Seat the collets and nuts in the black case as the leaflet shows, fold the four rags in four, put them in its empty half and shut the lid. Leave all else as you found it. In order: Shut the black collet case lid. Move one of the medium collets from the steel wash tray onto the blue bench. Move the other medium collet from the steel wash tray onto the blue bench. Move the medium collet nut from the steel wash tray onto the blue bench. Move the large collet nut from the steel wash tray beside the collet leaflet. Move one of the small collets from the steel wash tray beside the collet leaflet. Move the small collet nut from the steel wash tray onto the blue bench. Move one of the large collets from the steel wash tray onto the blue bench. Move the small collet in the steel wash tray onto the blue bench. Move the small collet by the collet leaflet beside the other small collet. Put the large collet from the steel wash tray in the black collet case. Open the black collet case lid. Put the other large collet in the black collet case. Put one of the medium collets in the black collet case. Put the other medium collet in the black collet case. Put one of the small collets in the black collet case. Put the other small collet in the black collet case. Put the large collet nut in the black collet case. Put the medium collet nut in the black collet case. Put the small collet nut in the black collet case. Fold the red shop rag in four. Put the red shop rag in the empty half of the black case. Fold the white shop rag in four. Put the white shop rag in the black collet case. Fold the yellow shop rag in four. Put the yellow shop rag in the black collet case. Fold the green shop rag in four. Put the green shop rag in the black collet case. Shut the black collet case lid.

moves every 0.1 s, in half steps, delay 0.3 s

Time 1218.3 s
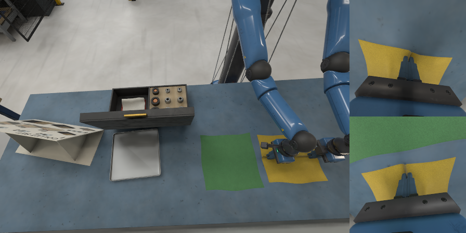C562 R606695294500600501498499600002e584631371 L655695295500600501502501400002e663627374

R500452502e500462502 L500450502e502464502
R500462500e500462500 L500462502e502464500
R500464500e500464500 L500466500e502464500
R500464500e500464502 L500464498e502464500
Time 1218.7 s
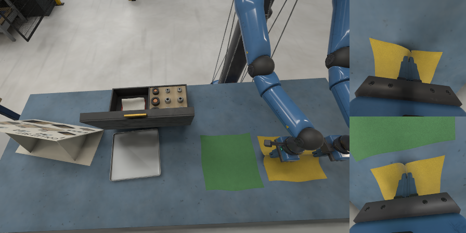C562 R606686294500600500498500600002e583623371 L655685295500600500502500400002e663619374

R500466500e500464502 L500466500e502464500
R500464502e500464500 L500464502e502464502
R500460502e500464502 L500460502e502464502
R500464500e500462500 L500462500e500462500
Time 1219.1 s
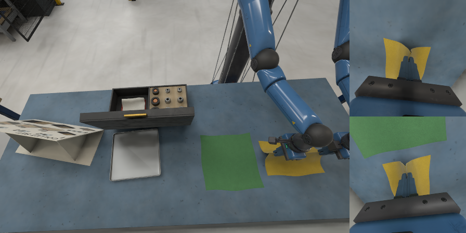C562 R606678294500600501498499600002e583615371 L655678295500600501502501400002e663611374

R498466500e500464500 L500466500e500464500
R498466500e500466502 L500466500e502466502
R500466500e500464502 L500466500e502466502
R500466500e500464500 L500466500e502464500
